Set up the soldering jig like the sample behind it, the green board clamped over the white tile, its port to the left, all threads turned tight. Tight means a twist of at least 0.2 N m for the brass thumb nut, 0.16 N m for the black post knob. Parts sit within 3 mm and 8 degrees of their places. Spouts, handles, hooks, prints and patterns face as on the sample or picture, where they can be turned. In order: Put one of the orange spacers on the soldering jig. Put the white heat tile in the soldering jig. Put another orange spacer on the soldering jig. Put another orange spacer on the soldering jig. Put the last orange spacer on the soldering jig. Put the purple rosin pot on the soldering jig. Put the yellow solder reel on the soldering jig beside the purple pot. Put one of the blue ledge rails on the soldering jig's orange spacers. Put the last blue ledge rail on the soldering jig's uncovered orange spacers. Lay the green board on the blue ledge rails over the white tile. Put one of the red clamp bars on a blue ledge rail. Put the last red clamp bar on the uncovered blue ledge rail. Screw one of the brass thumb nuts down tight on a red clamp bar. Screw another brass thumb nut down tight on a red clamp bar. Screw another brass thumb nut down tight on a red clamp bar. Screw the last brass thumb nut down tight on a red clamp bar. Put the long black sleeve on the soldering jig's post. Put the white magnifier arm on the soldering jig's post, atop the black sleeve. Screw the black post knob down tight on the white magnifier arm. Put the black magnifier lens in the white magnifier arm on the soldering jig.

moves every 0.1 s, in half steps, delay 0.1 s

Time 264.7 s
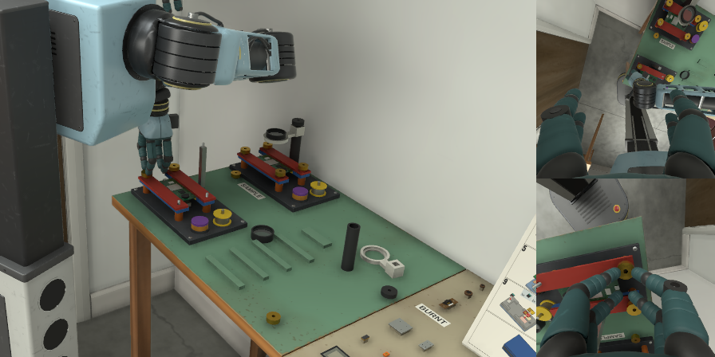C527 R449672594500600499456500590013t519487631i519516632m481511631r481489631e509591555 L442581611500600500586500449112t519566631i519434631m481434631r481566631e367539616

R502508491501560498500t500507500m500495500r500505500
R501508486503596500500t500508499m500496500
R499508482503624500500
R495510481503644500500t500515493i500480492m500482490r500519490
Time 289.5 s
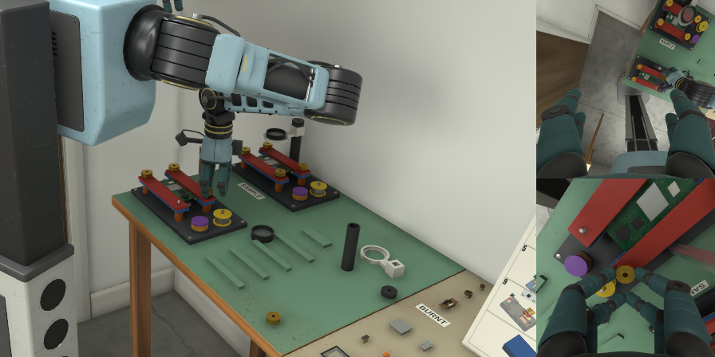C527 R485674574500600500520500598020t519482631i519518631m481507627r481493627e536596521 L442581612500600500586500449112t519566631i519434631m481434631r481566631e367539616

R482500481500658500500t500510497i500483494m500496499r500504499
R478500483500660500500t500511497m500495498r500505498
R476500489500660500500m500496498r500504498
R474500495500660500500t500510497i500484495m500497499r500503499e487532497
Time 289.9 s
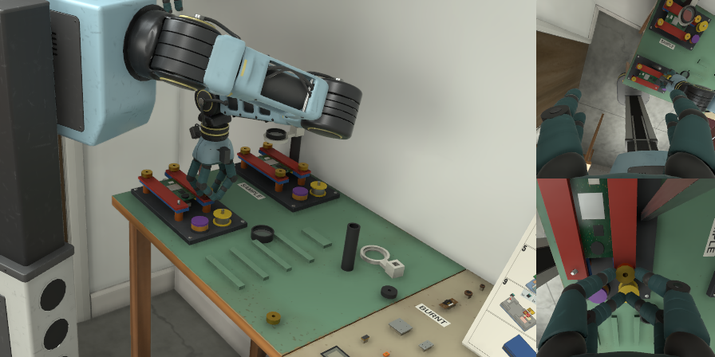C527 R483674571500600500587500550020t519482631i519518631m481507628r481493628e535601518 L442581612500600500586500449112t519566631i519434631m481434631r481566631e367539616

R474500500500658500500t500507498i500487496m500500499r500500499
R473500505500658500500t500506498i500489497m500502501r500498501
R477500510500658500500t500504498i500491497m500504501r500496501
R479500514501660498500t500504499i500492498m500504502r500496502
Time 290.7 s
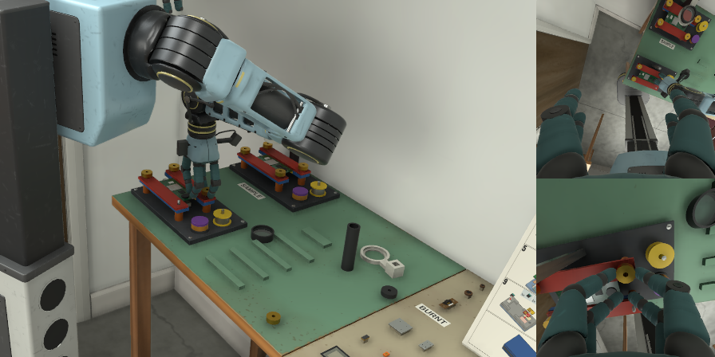C527 R476674573500600500535500406021t518482631i519519632m481511629r481489629e528613518 L442581612500600500586500449112t519566631i519434631m481434631r481566631e367539616

R503500522502658501500m500497499r500503499
R508500522500658500500t500506498i500489496m500501500r500499500
R514500518500658500500t500505499i499490497m500503501r500498501
R518500516500660500500m500502501
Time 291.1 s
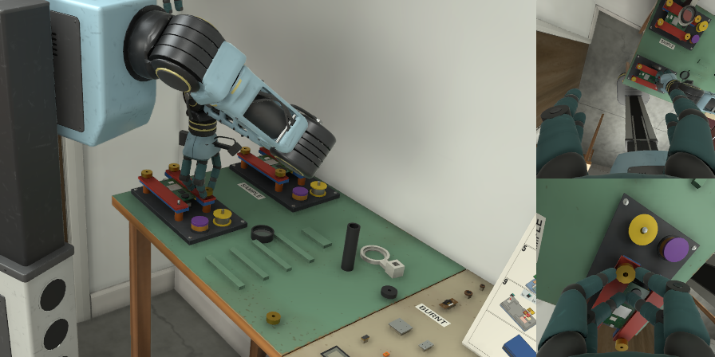C527 R477674577500600500451500413020t518482631i519518632m481507628r481492628e524619517 L442581612500600500586500449112t519566631i519434631m481434631r481566631e367540616

R521500512500660500500t501506498i499489496r500499500
R522500507501660498500i499489496
R523500500501658498500i499490497r500499500
R524500496501656498500
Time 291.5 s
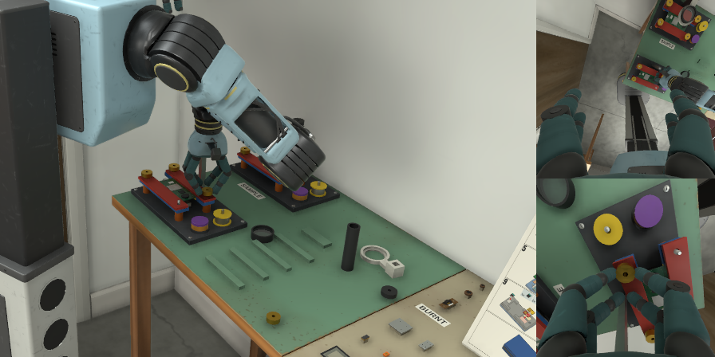C527 R480674579500600500402500481020t519482631i519518631m481509629r481491628e520624514 L442581612500600500586500449112t519566631i519434631m481434631r481566631e367540616

R520500490500638500500t500507498i499488496m500498499r500502500
R516500490500616500500t500508498i499486495m500496498r500503499
R511500493500576500500i499486495r500504499
R507500495500542500500i499486495r500502499
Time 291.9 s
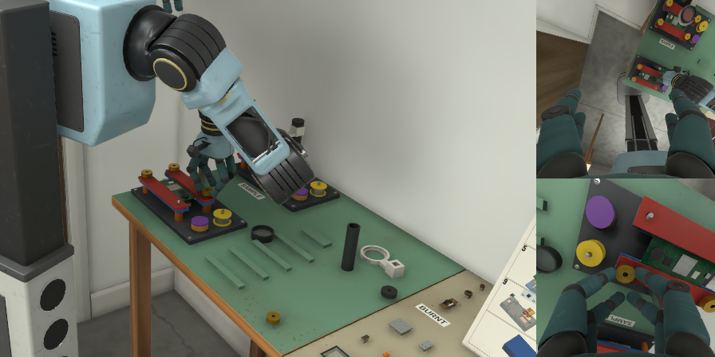C527 R483674579500600500417500555020t519482631i519518631m481508628r481492628e516629510 L442581612500600500586500449112t519566631i519434631m481434631r481566631e367540616

R502500497t500507498i499489496m500501500r500499500
Rt500504499i499493498m500505502r500495502
Ri499493498
Ri499493498
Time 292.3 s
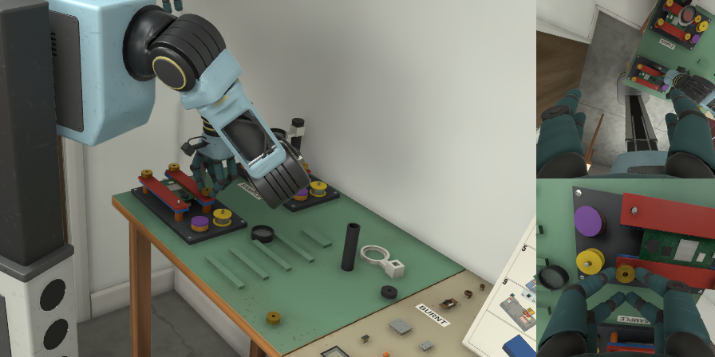C527 R484674578500600500428500570020t519482631i519518631m481508628r481492628e514630509 L442581612500600500586500449112t519566631i519434631m481434631r481566631e367540616

Rt500503499i500495498r500499500
Rt500501500i500498500m500499500r500501500
Rt500499500i500501500m500499499r500501499
Rt500497500i500503500m500501499r500498499
R498500499500494500500t500495500i500505500m500504500r500496500
R494500501501470498500t500493499i500506499m500510501r500489501
R489498501501440498500t500497500i500504500m500511502r500490502
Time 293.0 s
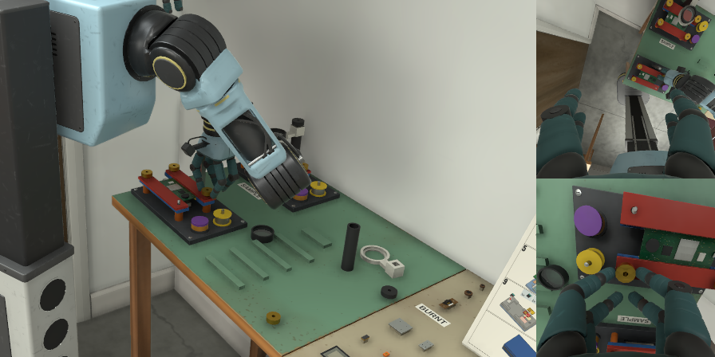C527 R484674578500600500428500569027t519479631i519521632m481512629r481488629e515630509 L442581612500600500586500449112t519566631i519434631m481434631r481566631e367540616

R483498499500402500500r500491502
R481498495500374500500i500500499m500506501
R480498490500356500500i500499500
R483500486500348500500r500498500
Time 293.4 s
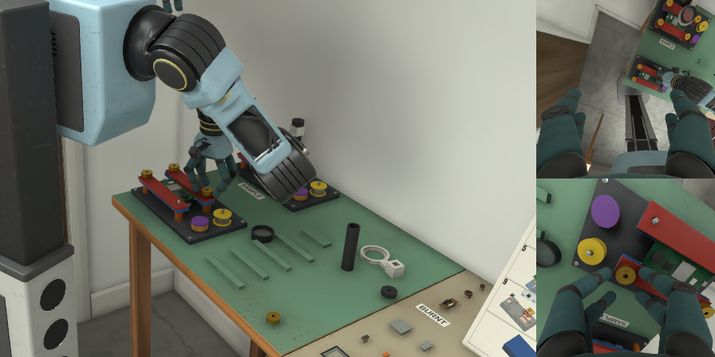C527 R482674578500600500405500532034t519475631i519525631m481522631r481478631e517627511 L442581612500600500586500449112t519566631i519434631m481434631r481566631e367540616

R486500486500344500500
R489500489498344499500
R490498490498342499500
R492498491500342500500
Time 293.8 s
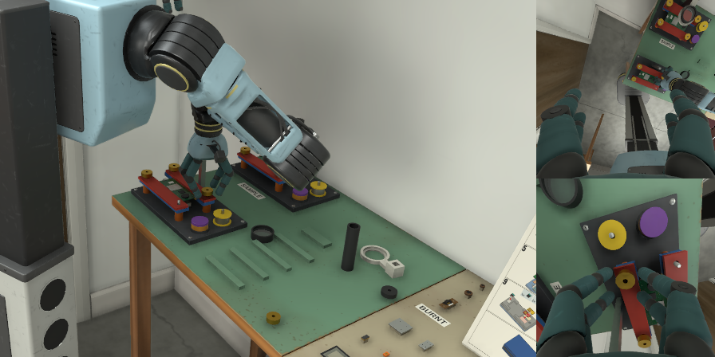C527 R479674577500600500413500451033t519476631i519524631m481524631r481476631e523622514 L442581612500600500586500449112t519566631i519434631m481434631r481566631e367540616

R494498488500344500500
R496500486500344500500
R498500486500344500500
R501500486498344499500
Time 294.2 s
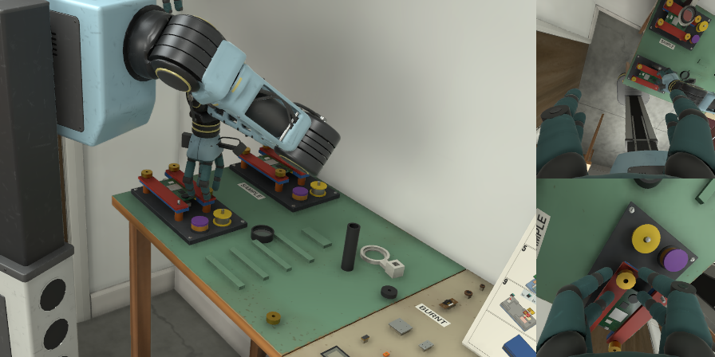C527 R478674575500600501480501402032t519476631i519524631m481524631r481476631e527616516 L442581612500600500586500449112t519566631i519434631m481434631r481566631e367540616

R504498488498342499500
R506498489500342500500
R507498491500342500500
R508498493500344500500
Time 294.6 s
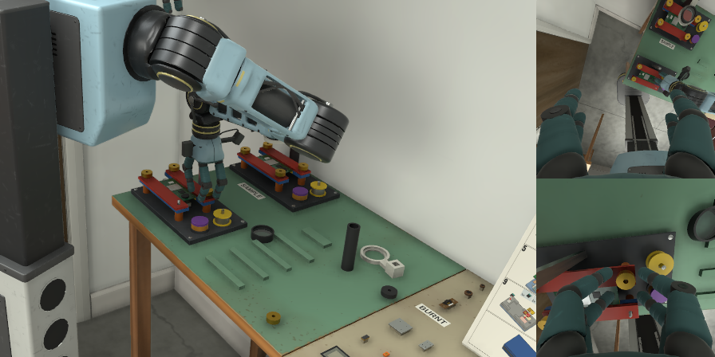C527 R479674573501600500561500421032t519476631i519524631m481524631r481476631e530610518 L442581612500600500586500449112t519566631i519434631m481434631r481566631e367539616

R509498495500344500500
R511500496498344499500
R511500499498344499500
R510500500498344499500
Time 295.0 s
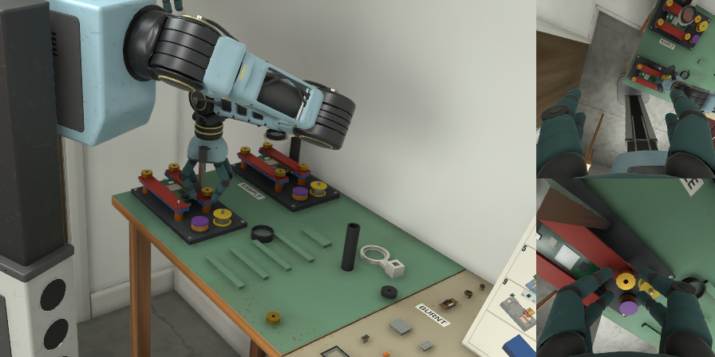C527 R480674573500600500600500494032t519476631i519524631m481524631r481476631e533605519 L442581612500600500586500449112t519566631i519434631m481434631r481566631e367539616

R513498503500342500500
R516498502500342500500
R518498506500342500500
R518498509500346500500t500506500i500494500m500496500r500505500
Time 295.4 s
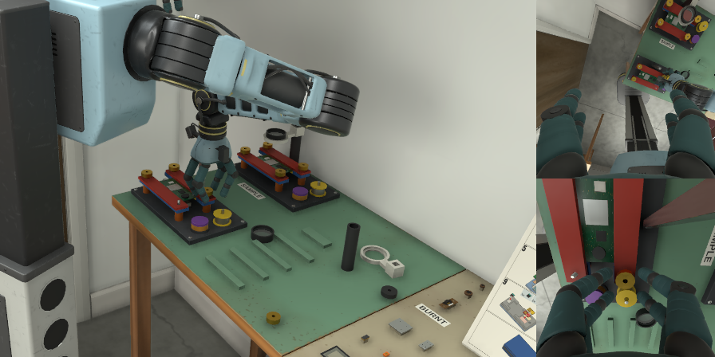C527 R482674573500600500570500572032t519476631i519524631m481524631r481476631e535600521 L442581612500600500586500449112t519566631i519434631m481434631r481566631e367539616

R514498511500362500500
R509498512500386500500m500496500
R504500508498424499500t500501499i500495499m500496500r500505500
Ri500499499m500496500
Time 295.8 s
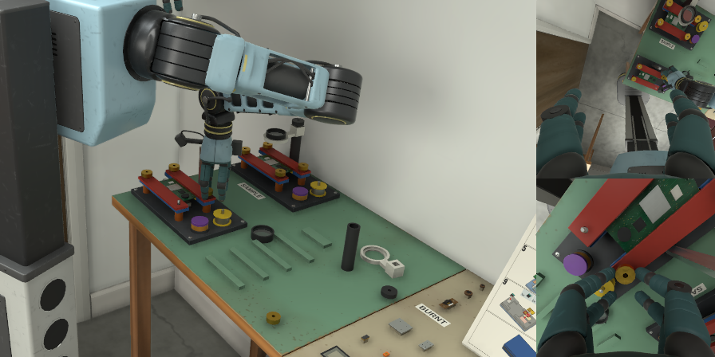C527 R485674575500600500499500600023t519480632i519520632m481520631r481480631e536595522 L442581612500600500586500449112t519566631i519434631m481434631r481566631e367539616

Rt500506498i500492497m500494498r500506498
R498498499500502500500t500514495i500480492m500484493r500517493
R498498493500528500500t500521491i500470485m500474487r500526486
R499498489500560500500t499521490i500468483m500476487r500524486
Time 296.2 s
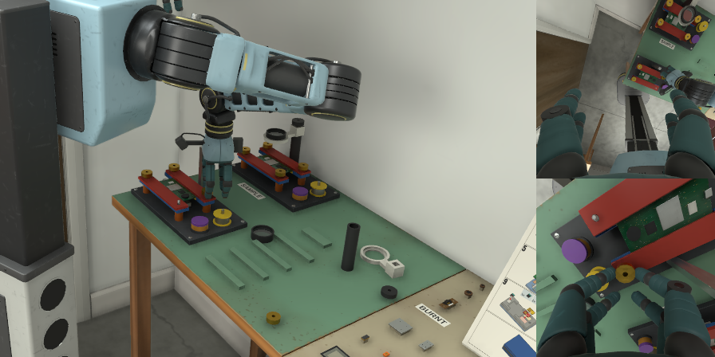C527 R485674576500600500482500598020t519482631i519518631m481514629r481487629e535595523 L442581612500600500586500449112t519566631i519434631m481434631r481566631e367539616

R496498482500598500500t499521491i500469484m500484491r500516491
R495498478500628500500t500520492i500470485m500486493r500514493
R490498477500646500500
R485498478502656501500t501519493i500471486m500487494r500513493
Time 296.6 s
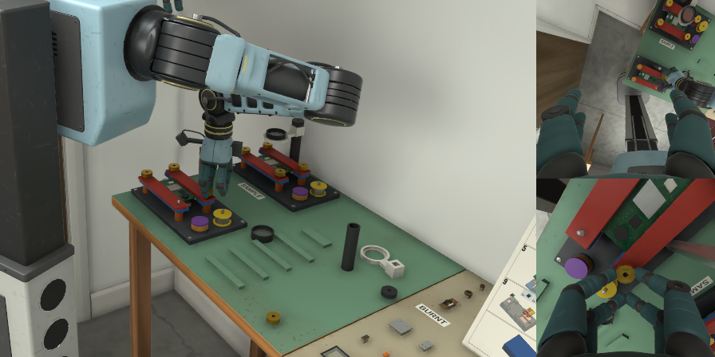C527 R485674573500600500525500597018t518483630i519517631m481506626r481495626e536597521 L442581612500600500586500449112t519566631i519434631m481434631r481566631e367539616

R481498482502658501500t500518493i500472486m500488494r500512493
R477498487500660500500t500517493i500474487m500490494r500511494
R475498490500658500500t500515494i500476489m500491495r500509495
R472500496500658500500t500514495i500477490m500493496r500507496
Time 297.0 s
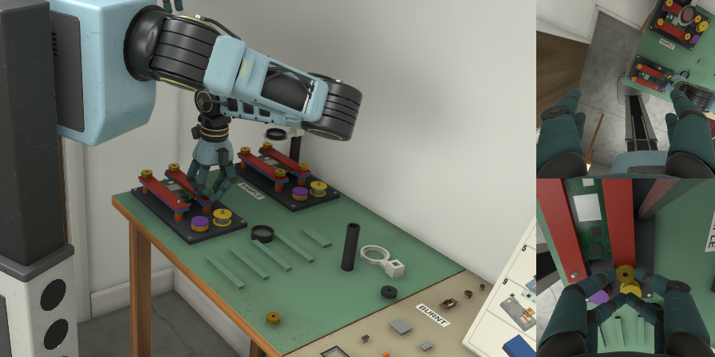C527 R483674570500600500589500545019t518483630i519517631m481506626r481495626e535602518 L442581612500600500586500449112t519566631i519434631m481434631r481566631e367540616

R473500502500658500500i500478491m500494497r500506497
R475500506500660500500t500513495i500479491
R477500513500660500500m500495497r500506497
R480500515500660500500t500513496m500495498r500505498
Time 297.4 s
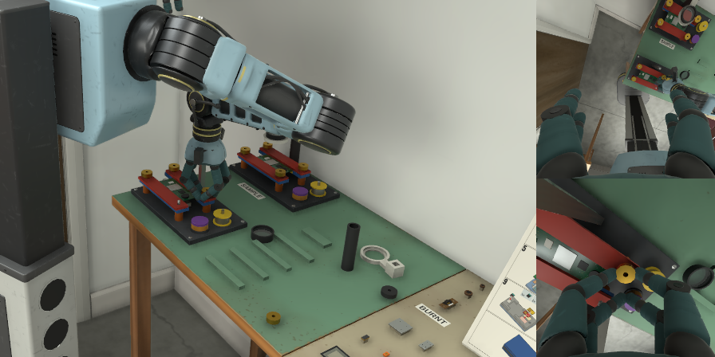C527 R479674570500600500592500461019t518483630i519518631m481506626r481494626e532608517 L442581612500600500586500449112t519566631i519434631m481434631r481566631e367539616

R485500519501658498500i499479492
R488500521501658498500e473532505
R494500523501658498500t501512496i499480492m500495498
R500500523502660501500t501511496i499481492m500497498r500503498
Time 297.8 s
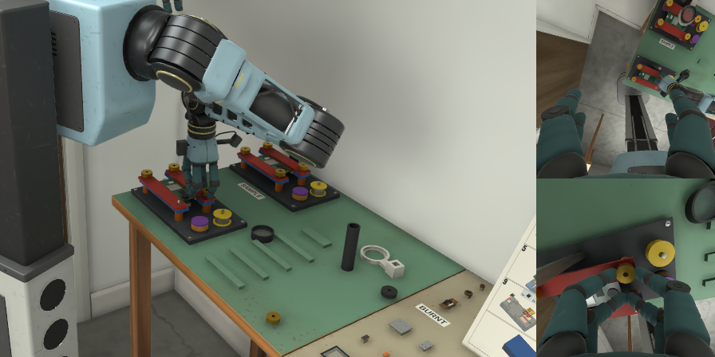C527 R476674573500600500530500405019t518483631i519518631m481507627r481494627e528614517 L442581612500600500586500449112t519566631i519434631m481434631r481566631e367539616

R505500522502660501500t501510497i499483493m500498499r500502499
R511500521502660501500t500509497i499484494m500499500r500501500
R516500518500658500500i499484494m500499500r500501500
R520500513500658500500t500509497i499485494m500499500
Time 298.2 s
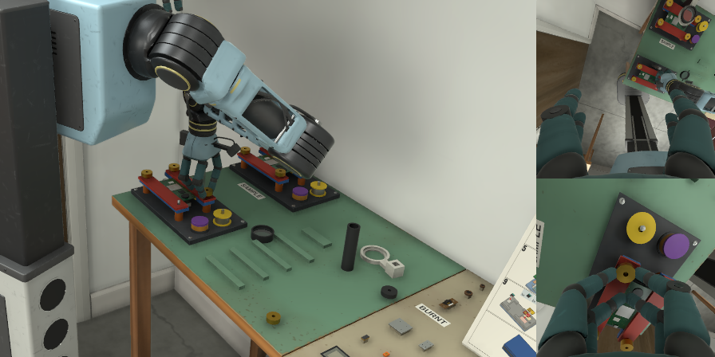C527 R477674577500600500446500416019t519483631i519518631m481507627r481494627e523619517 L442581612500600500586500449112t519566631i519434631m481434631r481566631e367539616

R522500507500658500500i499485495m500499500r500501500
R523500503500658500500t500508498i499485495m500501500r500500499
R524500499500658500500i499486495
R523500493501656498500t500507498i499486495r500499500
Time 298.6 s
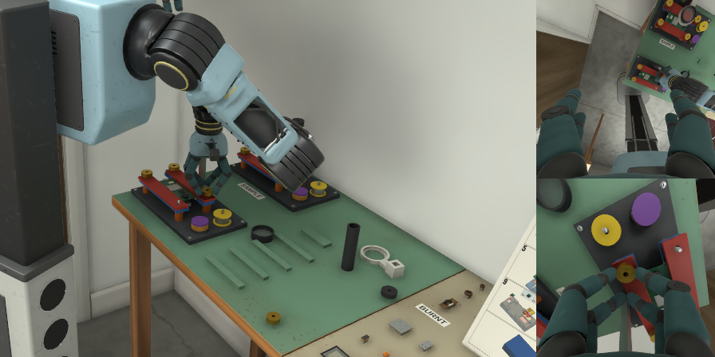C527 R480674579499600500401499486020t519482631i519518631m481508627r481493627e519624514 L442581612500600500586500449112t519566631i519434631m481434631r481566631e367539616

R520500490501640498500i499487495
R516500490500616500500t500508497i498486495
R509500492500578500500i498486495
Ri498486495r500501500
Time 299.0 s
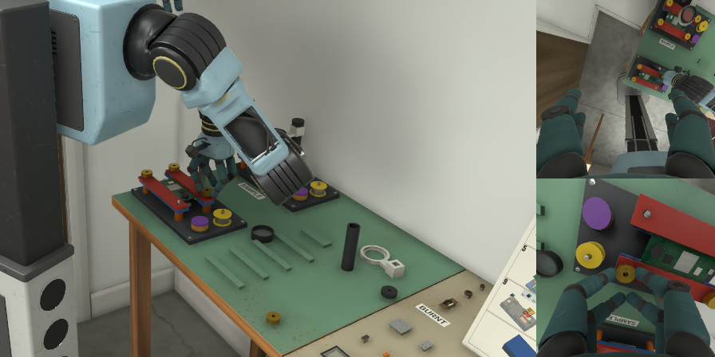C527 R483674578500600500420500560020t518482631i519518631m481508627r481492627e515629509 L442581612500600500586500449112t519566631i519434631m481434631r481566631e367539616

Rt500509497i498485494m500498499r500502499
Rt500510497i498483494m500497499r500503499
Ri498483494
Ri498483494
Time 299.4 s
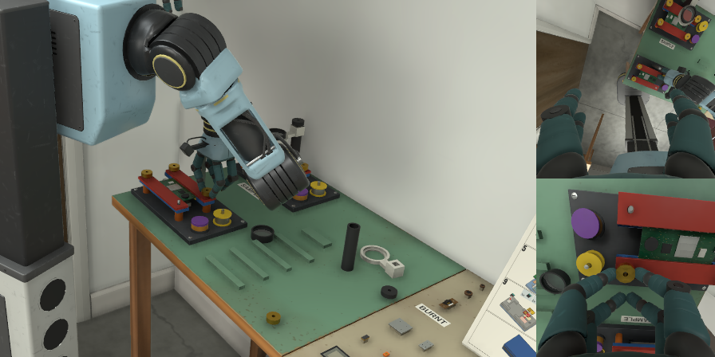C527 R484674578500600500432500574020t518482631i519518631m481507627r481493627e514630508 L442581612500600500586500449112t519566631i519434631m481434631r481566631e367539616

Rt500508497i499487495
Rt500503499i499496499m500499500r500501500
Rt500499500i500501500m500501500r500499500
Rt500497500i500503500m500504500r500497500
R498500499500494500500t500495500i500505500m500506500r500494500
R494500501500470500500t500494500i500507500m500511502r500488502
R490500503500438500500t500496500i500504500m500511503r500487503
R484498500500402500500t500499500m500510503r500489503
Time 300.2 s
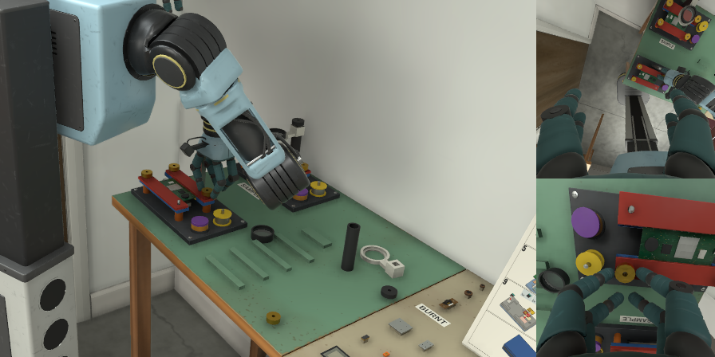C527 R484674578500600500429500571030t518477631i519522631m481513627r481488628e514630509 L442581612500600500586500449112t519566631i519434631m481434631r481566631e367539616

R481498495500372500500m500507502r500493502
R480498490500354500500
R483500486500346500500m500503501r500497501
R486500489500344500500
